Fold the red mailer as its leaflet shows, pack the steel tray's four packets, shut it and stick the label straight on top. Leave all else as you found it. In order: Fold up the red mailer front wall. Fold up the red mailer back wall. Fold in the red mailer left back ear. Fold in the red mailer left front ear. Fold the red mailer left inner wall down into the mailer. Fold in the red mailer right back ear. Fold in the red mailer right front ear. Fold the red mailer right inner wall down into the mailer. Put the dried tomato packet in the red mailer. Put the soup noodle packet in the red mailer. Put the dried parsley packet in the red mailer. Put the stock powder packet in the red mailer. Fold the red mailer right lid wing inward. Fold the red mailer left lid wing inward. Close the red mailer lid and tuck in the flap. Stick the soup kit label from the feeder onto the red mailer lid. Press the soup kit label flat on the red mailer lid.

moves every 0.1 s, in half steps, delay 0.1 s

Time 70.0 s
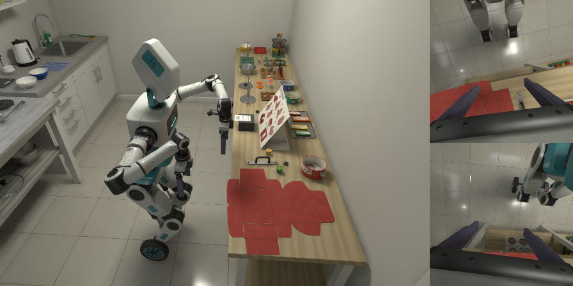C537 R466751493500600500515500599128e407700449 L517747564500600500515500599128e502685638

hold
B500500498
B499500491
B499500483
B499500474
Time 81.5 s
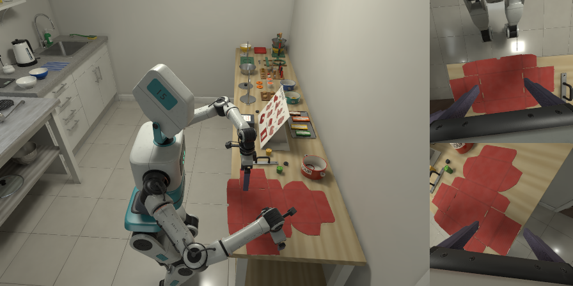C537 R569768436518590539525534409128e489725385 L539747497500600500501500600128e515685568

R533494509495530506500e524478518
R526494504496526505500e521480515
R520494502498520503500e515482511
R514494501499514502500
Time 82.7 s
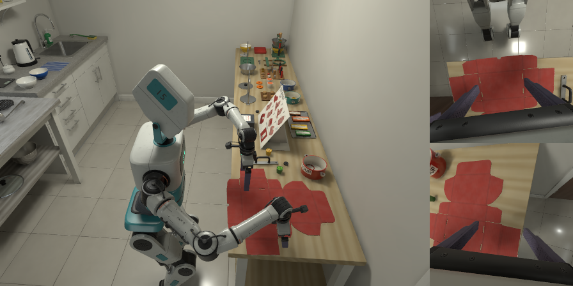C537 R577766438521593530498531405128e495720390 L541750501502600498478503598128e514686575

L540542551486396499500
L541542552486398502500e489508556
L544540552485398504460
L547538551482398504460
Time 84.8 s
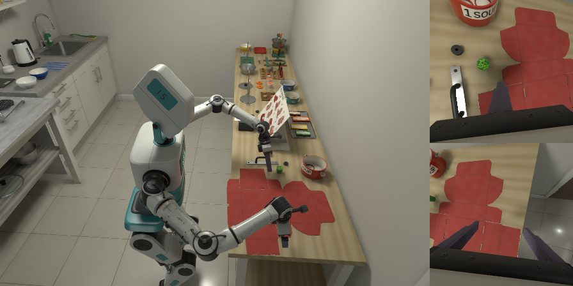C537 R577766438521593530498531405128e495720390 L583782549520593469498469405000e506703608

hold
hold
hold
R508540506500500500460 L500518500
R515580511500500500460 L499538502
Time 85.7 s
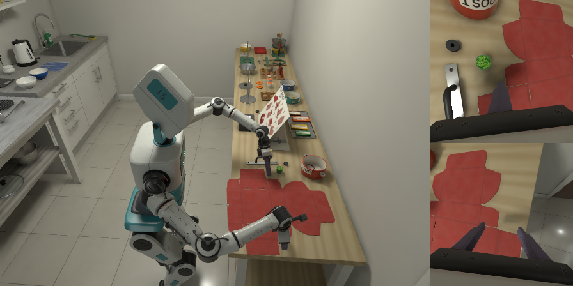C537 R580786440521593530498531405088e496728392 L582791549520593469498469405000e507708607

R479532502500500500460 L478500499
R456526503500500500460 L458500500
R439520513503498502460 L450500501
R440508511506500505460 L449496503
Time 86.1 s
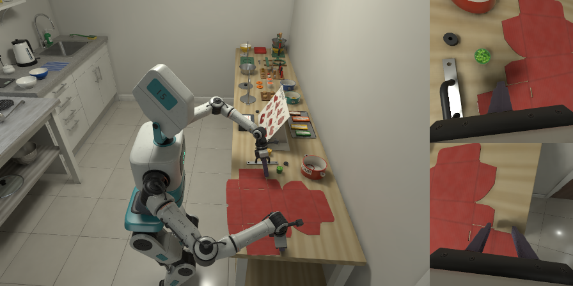C537 R577790439523593528499529404048e493729389 L578792549520593469498469405000e505707610

R458478497513500509460 L454472502494500501500
R479444488523500512500 L457448498487500501540
R490424490533502512522 L439448488480500500500
R488430496541502515500 L419464476474500499500e434500558
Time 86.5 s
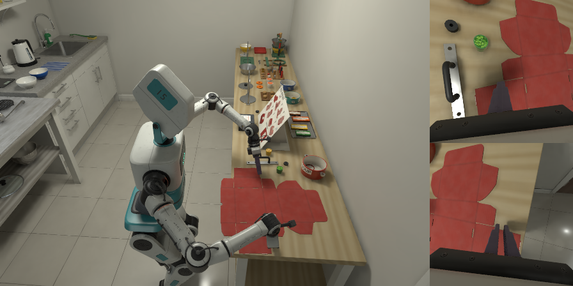C537 R569782439519590539497541409005e486728383 L566784549521591463498463407000e494704622

R486438499546500518500 L407474468470500501500e426508558
R483440503548498519500 L402478464467500501500e427516551
R482442504548498519500 L401480463467500501500e421524549
R483442503546498518500 L398480464467502501500e421528542
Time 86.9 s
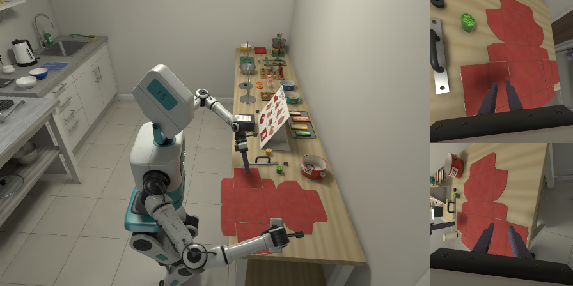C537 R565769439508573568490569428045e486729383 L545778543522580444498443418040e477707634

R483444503546496521500 L398480464469502502500
R483442503545494523500 L401480463469502502500
R482446504544494524500 L399480462468502504500
R485448504541494522500 L407480465469502502500
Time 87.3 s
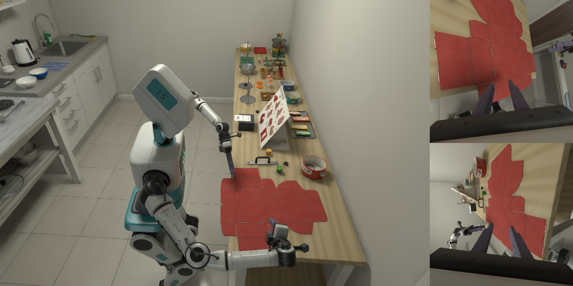C537 R562758439498549587481585452045e489730386 L526774536521567429498427431040e464711639

R490468503525496513500 L444488479482502502500
R497490500
R500500500 L498500499
L500500500500500500500
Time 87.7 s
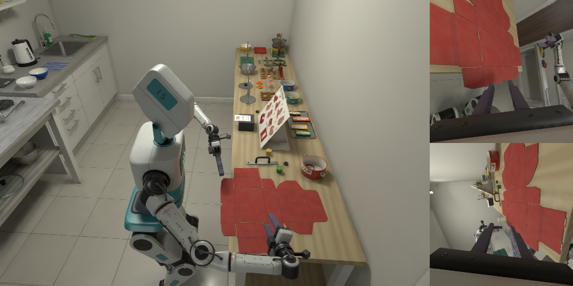C537 R560750440491530595473591469045e492732389 L513772531519556420499418442040e454714642

L500500500
R500500500500500500500
hold
hold
hold
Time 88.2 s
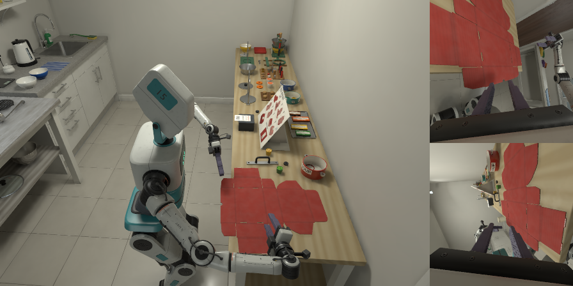C537 R560750440491530595473591468045e492732389 L513772531520556420499418442040e454714642

hold
L500502500
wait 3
R498502503 L492510497488496499500
R494502505 L484520491480492498500
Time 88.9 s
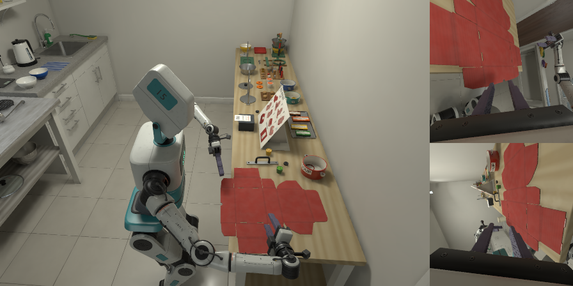C537 R560750440491530595473591468045e492732389 L513772531520556420499418442040e454714642

R493502507 L481522492478488496500
R495502506 L481520492478488496500
L486520495481490496500
L491520496485494497500
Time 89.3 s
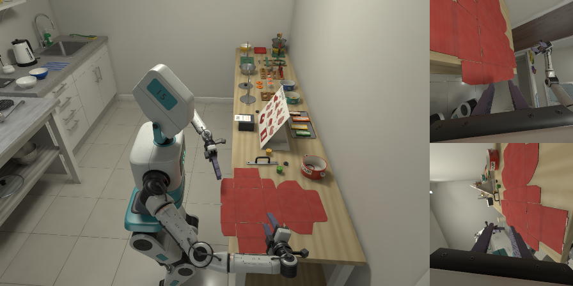C537 R559751441491530595473591468045e490733388 L508777529528540413502409458040e450716642

L489516495487494498500
L487514493487494498500
L489514495485494497500
L487518491481492496500
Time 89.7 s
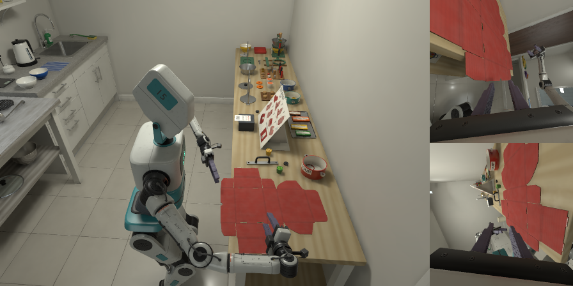C537 R559751441491530595473591468045e490733388 L506780528532532411502406467040e450718642

L481528489471488496500e520550490
L482536487465484494500e523572485
L494542481467484494500e529586477
L511540474475488497500
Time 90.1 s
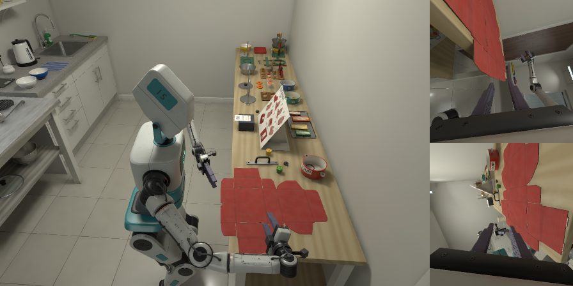C537 R559751441491530595473591468045e490733388 L502786526540512409502401487040e455729640

L535530466486494499500
L551520463496498499500
L558510463
L554504470500500500460
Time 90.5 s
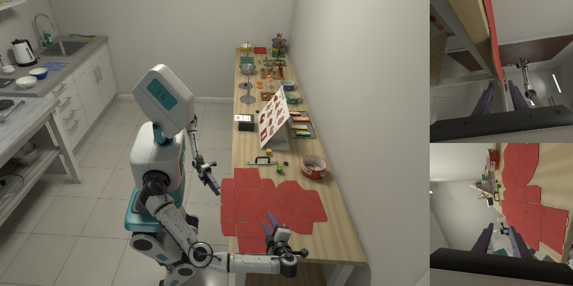C537 R559751441491530595473591468045e490733388 L511793518545500411500400500040e464745632

L532500483
hold
hold
hold
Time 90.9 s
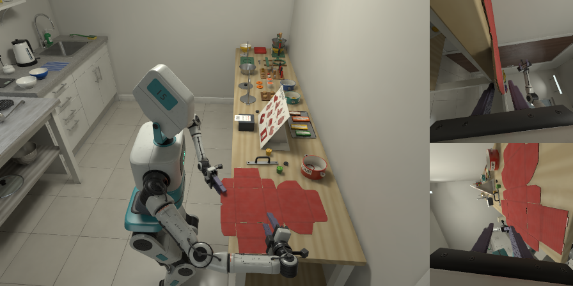C537 R559751441491530595473591468045e490733388 L516793515545499411500400501040e466747630

L500500500
hold
hold
L496492499499500502500
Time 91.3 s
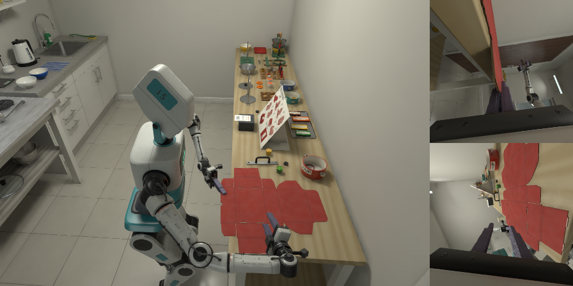C537 R559751441491530595473591468045e490733388 L516793515545500411500400500003e466747631

L479464502489502509500
L462434505479504515500
L455420504478504516500e482462522
L456418503476504517500
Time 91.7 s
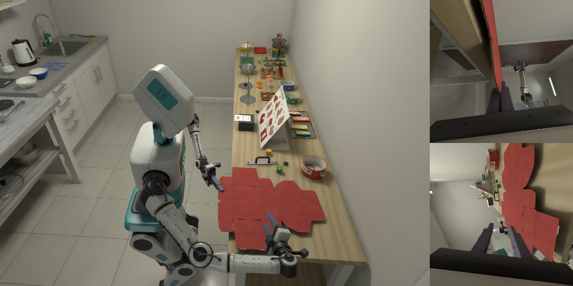C537 R559751441491530595473591468045e490733388 L512786515544496410506400507003e463743633

L456420503476504517500
L453422503477506515500
L453420503477508515500
L459428502478506514500
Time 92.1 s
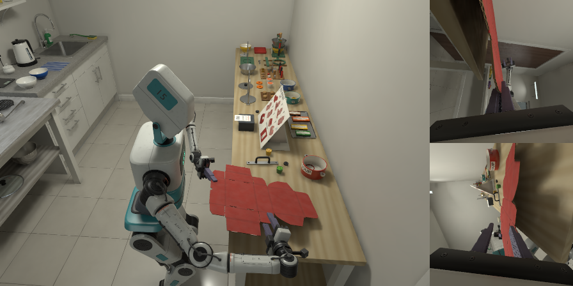C537 R559751441491530595473591468045e490733388 L501766516542486410522406525003e457733639

L477458501487504508500
L493486500493502503500
R500500500
L500500500
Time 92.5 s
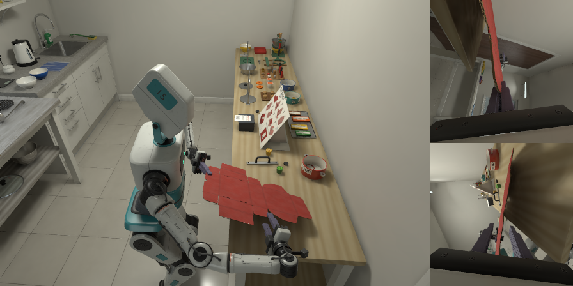C537 R559751441491530595473591468045e490733388 L497758517541481411528409532003e455731639

hold
hold
R502514536500494503500
R503528574504488505500
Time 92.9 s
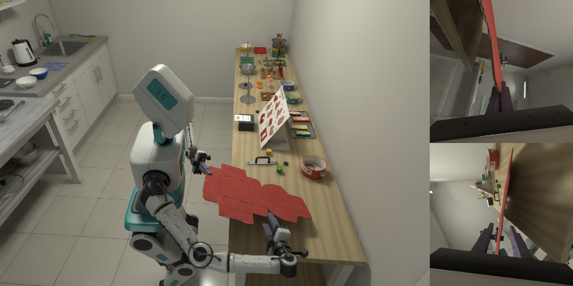C537 R559751442491530595473591468045e490733388 L496758517541481411528409532003e455731639

R503534591504486505500
R503532588504486505500
R504530587504486505500
R503528581504488505460
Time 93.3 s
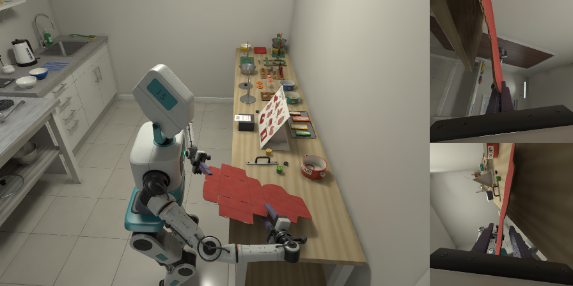C537 R560759464478526594472591468045e500738401 L497758517541481411528409532003e455731639

R501518550503494502460
R501506516500498500460
hold
R501500498500500500471
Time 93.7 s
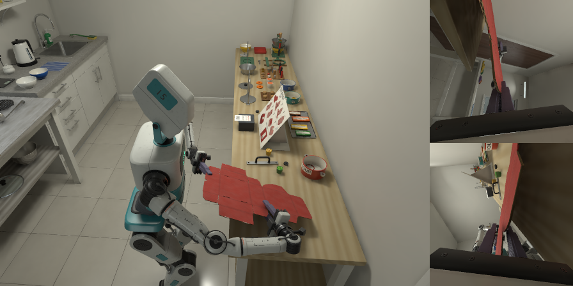C537 R560761470474525593473591468018e502739405 L497758517541481411528409532003e455731639

hold
R502498501501500496500 L502498501500502503500
R511490505502494480500 L510492503504506515500
R521482508505486462500 L519486504507510527500
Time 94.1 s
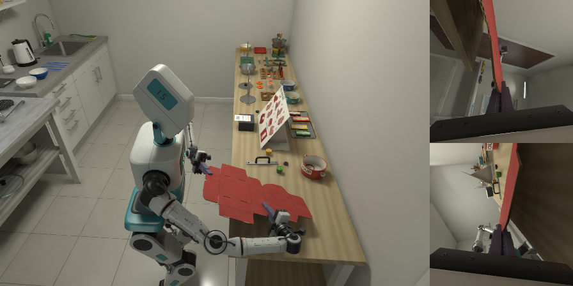C537 R561760470474526593479593468002e503738406 L498758517540484410533410530003e454729640

R523480512508484451500 L526486504510510534500
R522482511507486449500 L528488503512512535500
R520486510507486449500 L528492503510512537500
R517490510507486449500 L527498500509510539500
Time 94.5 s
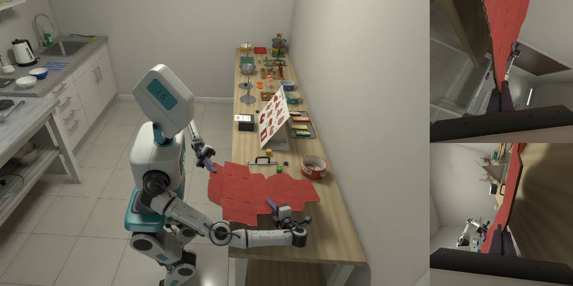C537 R566757472474530592517595473002e508734412 L503755518534502406557420519003e451720642

R513494507507488453500 L527500500509508536500
R509496504506490457500 L526502499508508533500
R506502505506492457500 L527508497508506533500
R506504505507492456500 L528512498508506533500e541488495
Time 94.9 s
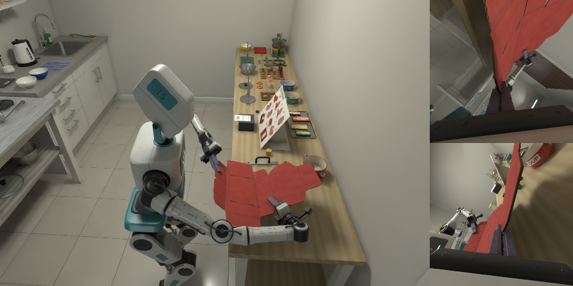C537 R568756474477535591549585480002e508733412 L509756518526516405575435510003e454718642

R505506504508492454500 L531512498507506535500
R502512504508492451500 L532518496509506539500
R500516503509492450500 L533524495511504540500
R499522502509492450500 L535528496511504540500
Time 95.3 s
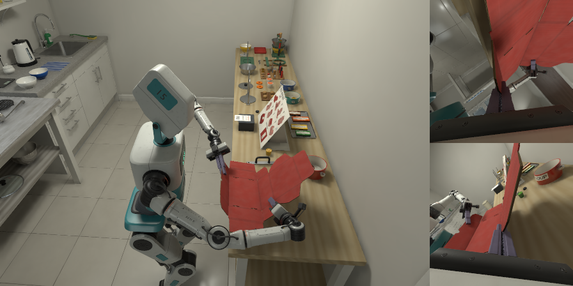C537 R569758474484538591574566486002e505736408 L515759517517528405588453502003e462715640

R497528500509494450500 L536534494511504540500
R496534499509494450500 L535540493510502541500
R493538500507494449500 L535542493511502540500
R494544498507496449500 L536546494509500539500
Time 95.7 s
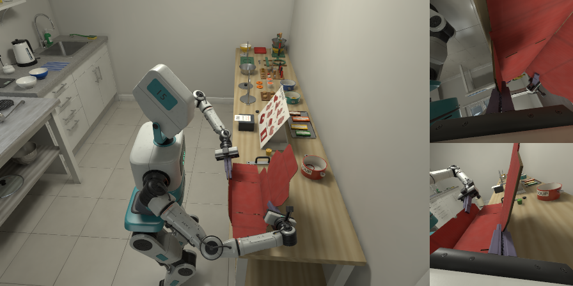C537 R568765474494537593594534492002e499743403 L523766517504539408598480496003e477709634

R495550496509496453500 L536552491509500539500
R501554496510496465500 L536558491511498540500
R505550496508498479500 L532552493510498534540
R503530500 L518530498506498519540
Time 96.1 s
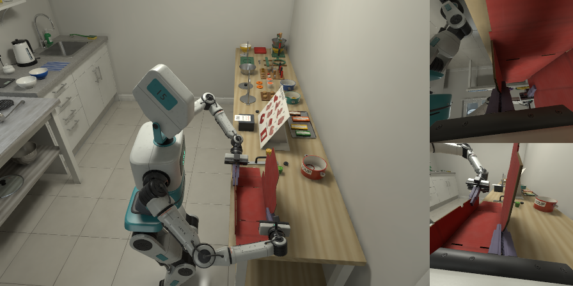C537 R568776473503532595600504495003e491751400 L531778515491546412599509495003e492708624

L506508499501498506540
R499504502498498499500 L500502500500498500540
L501500498500498500522
L500500500500500500500
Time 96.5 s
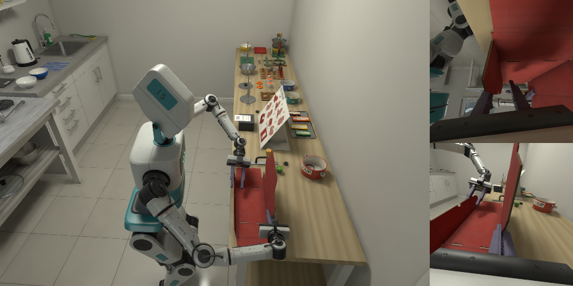C537 R569778473504530595600502495002e491753401 L532780515489547412599514495043e496709621

hold
hold
hold
hold
L531490498502500497500
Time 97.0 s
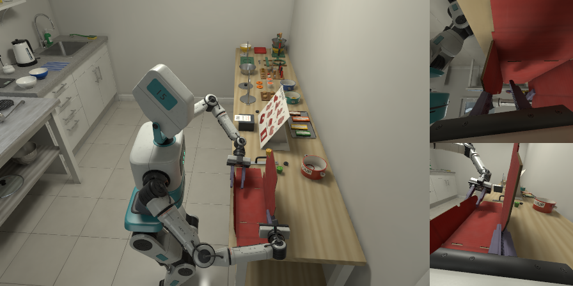C537 R569778473504530595600502495002e491753401 L532780515489547412599514495046e496709621

L558482498507502493500
L555488495513502489500
L538500495515500486500
L532508496517498483500
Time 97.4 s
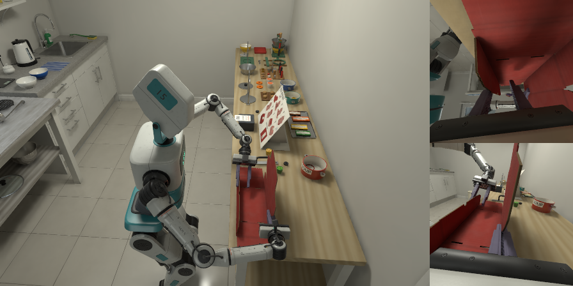C537 R569778473506530595600501494003e491753401 L542778514491554416600507494047e500704615

L530512497517496483500
L528514495516496484500e508480486
L524514498515496486500e508482486
L517510497509496491500e505486489
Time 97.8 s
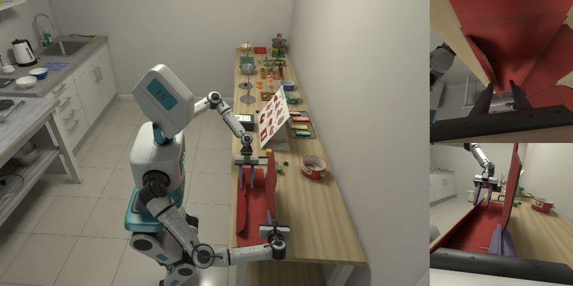C537 R569778473506530595600501493003e490753401 L546781514498564424600498496046e503699612

L510506500e502498497
Le500500500
hold
hold
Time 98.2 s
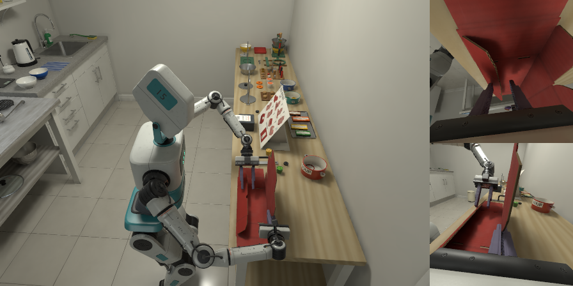C537 R569778473506530595600501493003e490753401 L547781514499565424600497496046e503699611

L503500500
L494494501492500504500
L482484502485502511500
L470482503477502518500
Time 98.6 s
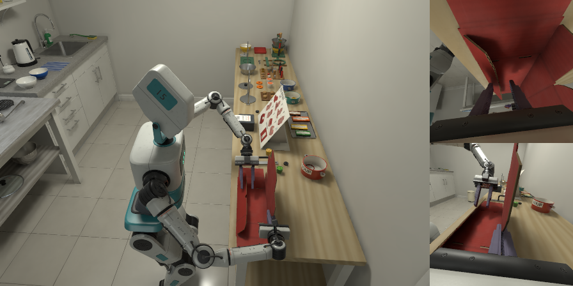C537 R569778473506530595600501493003e490753401 L545780514496561421600501496046e502701613

L464476506476502522500
L470446518499500514500e474486526
L481416526524504498494e467430518
L499438529523524465500
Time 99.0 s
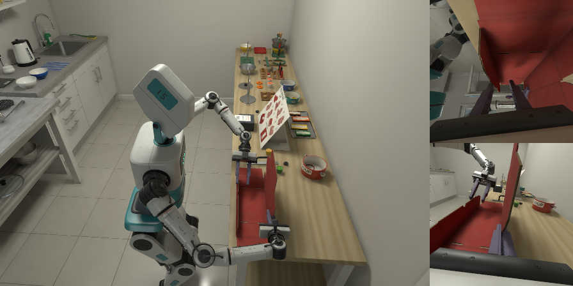C537 R569778473504530595600502495002e491753401 L539768517490560420599509495045e496698619

L513482529512548439500
L522502528507560429500
L521504525505562427500
L521504525504564429500
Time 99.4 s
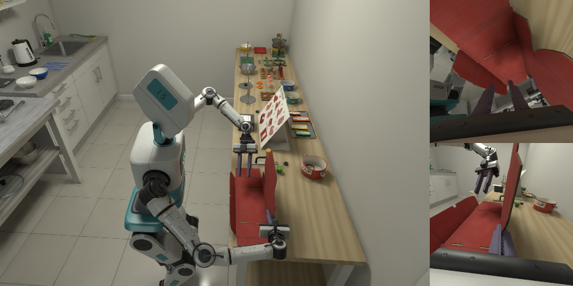C537 R568778473504530595600502496002e491753402 L542766523492568428586469461040e495697620

L522504528506566430500
L522504528507568431500
L521504525506568433500
L521504525507570436500e503508500
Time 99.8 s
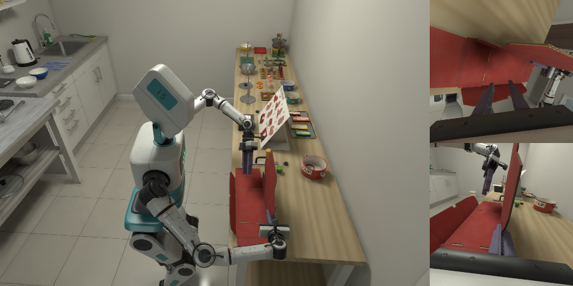C537 R568778473504530595600502495002e491753402 L547767528494575434531439427040e495700621

L521502525508572437500e500500500
L521502525510574438500
L521504525510574438500
L521504525510576441500
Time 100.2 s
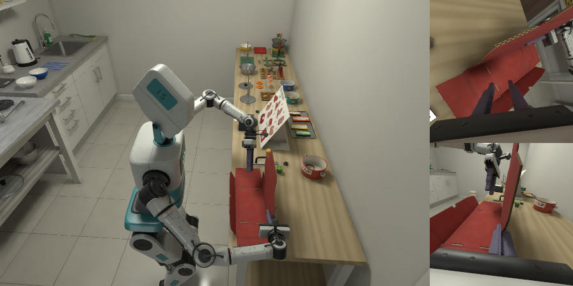C537 R568778473504530595600502496002e491753402 L552768535498582442451449429040e495702620

L522504528511578444500
L523504526511578447500
L521504525513578448500e507500493
L528504523514574453500
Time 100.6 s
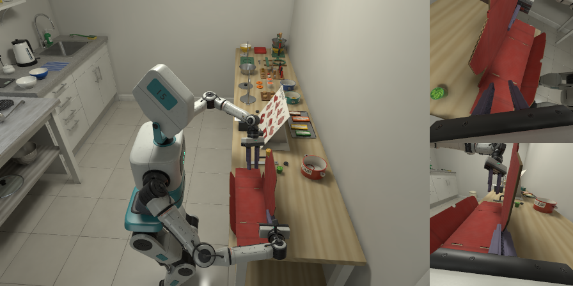C537 R568778473504530595600502495002e491753402 L557769541501587450406484471040e497704620

L539504518512564462500
L555516510509542477500
L564530500505520489500
L547558489504506495500
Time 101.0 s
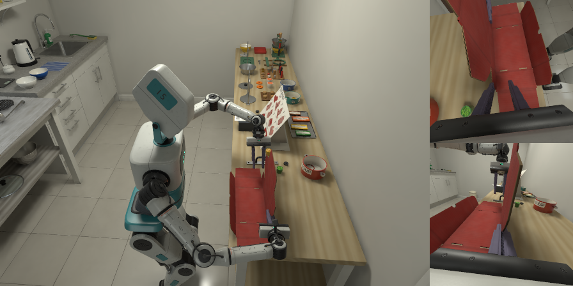C537 R568778473504530595600502495002e491753402 L568772543502589455400504504040e503706613

L523576485
L507554490
L501518496
L500500500
